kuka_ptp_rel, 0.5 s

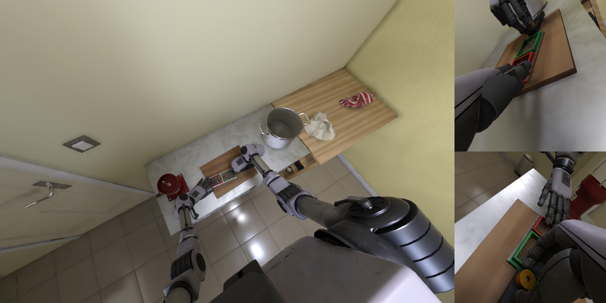R joints 7 6 65 45 -74 -101, 376 -217 48, 2 0 -100, 6 100 0, 30, tips 15 24 124, 22 69 125, 5 69 125, -11 40 66, -27 38 59. L joints 8 -9 48 48 -47 -99, 373 46 -8, 7 -14 -99, -38 91 -15, 29, tips 55 -104 74, 30 -143 97, 5 -153 102, -20 -144 97, -44 -120 89. Torso joints 778. Base. Head -32 69. Camera 208 -30 1006, 31 -19 -93, -53 -85 0

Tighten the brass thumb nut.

R: PTP_REL {A1 16.92, A2 -5.21, A3 -27.39, A4 -18.13, A5 -11.39, A6 -36.85}
R: GRIP(21.6)
R: SET_thumb({thumb_x 0.3, thumb_y 4.5, thumb_z 0.0})
R: SET_index({index_x 0.1, index_y -2.0, index_z 0.0})
R: SET_middle({middle_x 0.0, middle_y -2.4, middle_z -0.5})
L: GRIP(14.0)
